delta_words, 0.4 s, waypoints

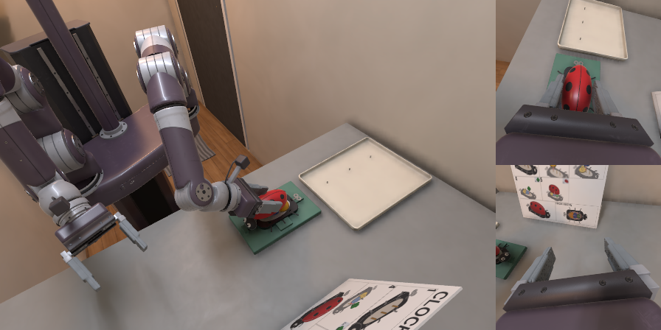R -316 489 260, 66 50 -56, -61 -9 -79, 94. L -18 574 462, 66 64 39, 51 0 -86, 54. Base. Camera 663, -9 69 72, 99 13 0

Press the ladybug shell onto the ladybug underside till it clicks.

R right 0 L right 11 down 9 away 7 tipaway 0 close 10 B500500500
